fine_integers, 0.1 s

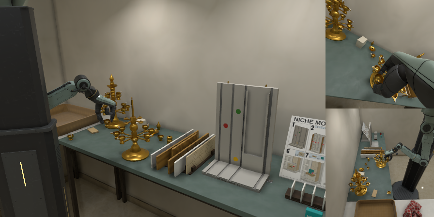R 212 -316 1018, 3 2 -100, 46 -89 -1, 19, tips 20 30 148, 20 82 150, 8 54 76, -13 51 68. Base. Camera -1175 -429 1484, 95 -14 -29, -15 -99 -3
21186,-31622,101783,-30348,-7472,-563,1919,1962,2976,14821,1993,8208,14997,848,5402,7581,-1348,5132,6754,0,0,0

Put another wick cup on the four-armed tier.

17993,-33819,103758,-31099,-3599,-288,372,2051,3998,14623,2073,7356,14815,851,5328,7642,-1344,5094,6774,-3,0,-4
